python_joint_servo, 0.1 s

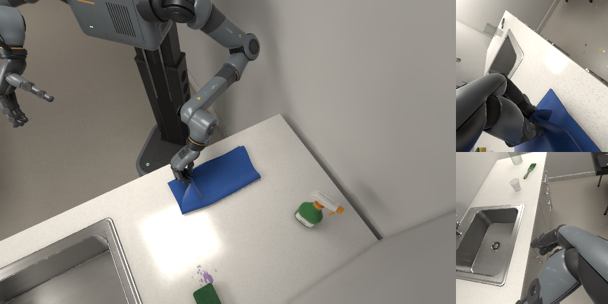R joints 45 62 -26 133 -123 90 -44, 476 -66 1264, 33 69 -65, 61 -68 -41, 96, tips 17 -13 122, 29 106 124, 6 107 125, -18 107 121. L joints -27 42 -5 127 37 -47 -32, 426 328 968, 26 23 -94, -71 71 -2, 0, tips 16 -35 124, 24 -51 125, 6 -51 126, -13 -48 121. Torso joints 836. Camera 781 560 1890, -47 -11 -88, -28 96 3
right.servo_j([0.779, 1.084, -0.453, 2.318, -2.151, 1.577, -0.770])
right.gripper.move(0.096)
right.move_thumb(0.017, -0.013, 0.122)
right.move_index(0.029, 0.106, 0.124)
right.move_middle(0.006, 0.107, 0.125)
right.move_ring(-0.018, 0.107, 0.121)
left.servo_j([-0.478, 0.737, -0.092, 2.225, 0.644, -0.825, -0.562])
left.gripper.move(0.000)
left.move_thumb(0.016, -0.035, 0.124)
left.move_index(0.024, -0.051, 0.125)
left.move_middle(0.006, -0.051, 0.126)
left.move_ring(-0.013, -0.048, 0.121)
torso.move(0.836)

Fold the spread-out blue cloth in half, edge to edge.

left.servo_j([-0.476, 0.739, -0.089, 2.228, 0.648, -0.832, -0.561])
left.move_thumb(0.023, -0.075, 0.104)
left.move_index(0.022, -0.028, 0.113)
left.move_middle(0.006, -0.037, 0.119)
left.move_ring(-0.012, -0.048, 0.121)
